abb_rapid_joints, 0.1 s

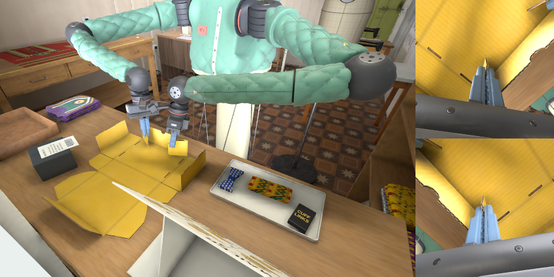R joints 82 25 -99 114 69 -73 19, 649 88 909, 16 16 -97, 95 -30 10, 2. L joints 80 59 -98 128 65 -71 20, 626 220 909, 21 -10 -97, -79 -61 -11, 2. Torso joints 719. Base. Camera 1024 727 1390, -62 -52 -59, -65 76 0
T_ROB_R: MoveAbsJ [82.1,25.4,-98.7,113.8,68.6,-72.7,19.1], vmax, fine, tool0;
T_ROB_R: g_MoveTo 2.2;
T_ROB_L: MoveAbsJ [79.7,59.2,-97.5,127.8,65.3,-71.1,19.6], vmax, fine, tool0;
T_ROB_L: g_MoveTo 2.2;
Set_torso [719.2];
Set_base [0.0,0.0,0.0];

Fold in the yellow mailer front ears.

T_ROB_R: MoveAbsJ [82.6,25.0,-99.4,114.0,69.7,-72.4,11.6], vmax, fine, tool0;
T_ROB_R: g_MoveTo 0.1;
T_ROB_L: MoveAbsJ [80.0,59.0,-98.2,128.1,66.0,-71.0,11.9], vmax, fine, tool0;
T_ROB_L: g_MoveTo 0.3;
Set_base [0.0,-0.1,0.0];
